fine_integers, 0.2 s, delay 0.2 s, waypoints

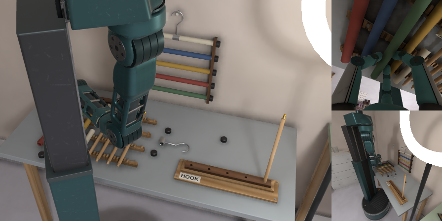R -125 345 764, 0 0 -100, 84 -54 0, 26, tips 0 -19 155, 19 11 154, -20 12 154. Base. Camera -82 -745 1759, 23 73 -64, 96 -29 2
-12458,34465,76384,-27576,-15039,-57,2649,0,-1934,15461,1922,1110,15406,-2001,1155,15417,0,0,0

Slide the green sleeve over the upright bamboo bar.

-8217,33360,82158,-27566,-15049,-60,1155,0,-321,14734,1101,627,15066,-1425,798,15215,0,0,-4
